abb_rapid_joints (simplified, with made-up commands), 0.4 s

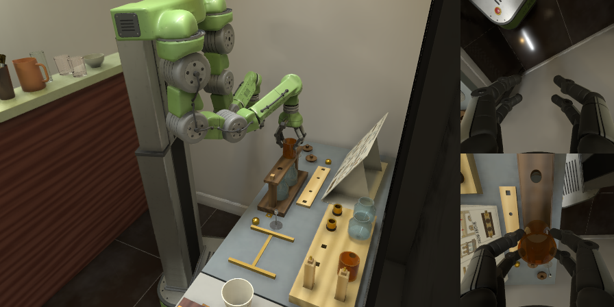R joints -49 -6 63 52 127 139 13, 374 138 178, 0 0 -100, -96 30 0, 39, tips 19 -27 146, 18 27 146, -18 28 146, -18 -28 146. L joints 75 -4 9 102 129 136 7, 169 528 65, 0 0 -100, -68 74 0, 51, tips 19 34 146, 18 -34 146, -18 -34 146, -18 33 146. Torso joints 743. Base. Camera 410 -1109 878, -20 84 -51, 98 19 -6
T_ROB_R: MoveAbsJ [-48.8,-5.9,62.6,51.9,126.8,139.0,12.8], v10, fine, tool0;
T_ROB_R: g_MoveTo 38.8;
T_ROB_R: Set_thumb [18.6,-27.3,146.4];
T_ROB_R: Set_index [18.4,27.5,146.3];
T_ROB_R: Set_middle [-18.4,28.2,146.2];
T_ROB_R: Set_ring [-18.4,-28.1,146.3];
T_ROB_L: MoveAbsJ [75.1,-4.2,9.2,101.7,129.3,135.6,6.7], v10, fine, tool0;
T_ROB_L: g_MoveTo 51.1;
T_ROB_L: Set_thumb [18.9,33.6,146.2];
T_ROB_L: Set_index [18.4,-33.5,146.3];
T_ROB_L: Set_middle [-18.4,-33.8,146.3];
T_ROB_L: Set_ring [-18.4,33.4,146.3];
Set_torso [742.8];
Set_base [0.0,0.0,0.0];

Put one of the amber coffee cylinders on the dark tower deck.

T_ROB_R: MoveAbsJ [-48.7,-6.1,62.9,51.9,126.6,139.3,12.5], v10, fine, tool0;
T_ROB_R: g_MoveTo 44.8;
T_ROB_R: Set_thumb [18.8,-31.1,146.6];
T_ROB_R: Set_index [18.4,31.1,146.6];
T_ROB_R: Set_middle [-18.4,31.7,146.5];
T_ROB_R: Set_ring [-18.4,-31.7,146.5];
T_ROB_L: g_MoveTo 51.3;
T_ROB_L: Set_thumb [18.9,33.3,146.1];
T_ROB_L: Set_index [18.4,-33.4,146.4];
T_ROB_L: Set_middle [-18.4,-33.8,146.4];
T_ROB_L: Set_ring [-18.4,33.6,146.4];
Set_base [0.1,0.0,0.0];
